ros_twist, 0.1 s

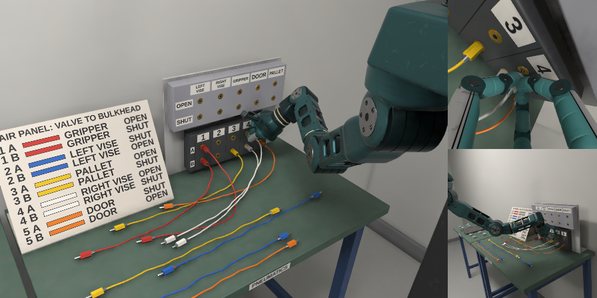R 708 -179 111, 78 -3 -62, 28 -88 39, 0, tips 0 -12 150, -1 0 146, -11 6 151. Base. Camera -265 531 739, 74 -45 -50, -50 -86 5

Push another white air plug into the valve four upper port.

twist: {linear: {x: 0.027, y: 0.006, z: -0.001}, angular: {x: 0.00, y: 0.00, z: 0.00}}
gripper: {position: 0.017}
thumb: {thumb_x: 0.000, thumb_y: 0.000, thumb_z: 0.000}
index: {index_x: 0.000, index_y: 0.000, index_z: 0.000}
middle: {middle_x: 0.000, middle_y: 0.000, middle_z: 0.000}
cmd_vel: {linear: {x: 0.000, y: 0.000}, angular: {z: 0.00}}
